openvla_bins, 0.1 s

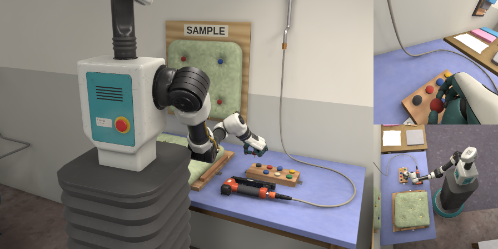R 310 139 1643, 2 78 63, 100 1 -4, 12, tips 18 27 106, 18 65 107, 6 44 67, -10 41 60, -21 40 54. Base. Camera 749, -1 -95 -32

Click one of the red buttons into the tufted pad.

127 124 131 129 115 124 26 128 128 128 128 128 128 128 128 128 128 128 128 128 128 128 128 128 128
